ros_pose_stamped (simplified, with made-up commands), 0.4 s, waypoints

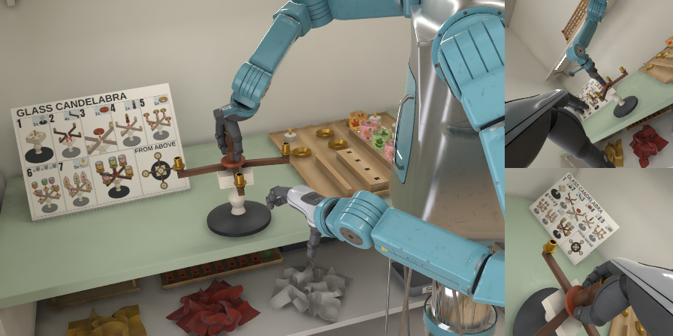R 509 -184 186, 0 -1 -100, 63 -78 0, 35, tips 15 21 124, 24 71 125, 7 71 126. L 325 114 173, 39 -37 -84, -62 57 -54, 96, tips 15 12 123, 21 -106 124, 4 -106 125. Base. Camera 171 1050 763, 21 -87 -44, -98 -19 -8
right_pose: {position: {x: 0.5087, y: -0.1840, z: 0.1860}, orientation: {x: 0.942, y: 0.335, z: -0.001, w: 0.003}}
right_gripper: {position: 0.0353}
right_thumb: {thumb_x: 0.0147, thumb_y: 0.0210, thumb_z: 0.1245}
right_index: {index_x: 0.0239, index_y: 0.0712, index_z: 0.1252}
right_middle: {middle_x: 0.0066, middle_y: 0.0714, middle_z: 0.1255}
left_pose: {position: {x: 0.3247, y: 0.1135, z: 0.1733}, orientation: {x: -0.382, y: 0.880, z: -0.259, w: 0.111}}
left_gripper: {position: 0.0960}
left_thumb: {thumb_x: 0.0151, thumb_y: 0.0120, thumb_z: 0.1231}
left_index: {index_x: 0.0212, index_y: -0.1057, index_z: 0.1242}
left_middle: {middle_x: 0.0041, middle_y: -0.1062, middle_z: 0.1253}
base: {forward: 0.0000, left: 0.0000, turn_left: 0.000}

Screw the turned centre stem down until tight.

right_pose: {position: {x: 0.5093, y: -0.1839, z: 0.1865}, orientation: {x: 0.705, y: 0.709, z: -0.003, w: 0.002}}
right_gripper: {position: 0.0279}
right_thumb: {thumb_x: 0.0147, thumb_y: 0.0264, thumb_z: 0.1245}
right_index: {index_x: 0.0239, index_y: 0.0684, index_z: 0.1252}
right_middle: {middle_x: 0.0066, middle_y: 0.0671, middle_z: 0.1255}
left_pose: {position: {x: 0.3249, y: 0.1135, z: 0.1733}, orientation: {x: -0.382, y: 0.880, z: -0.258, w: 0.111}}
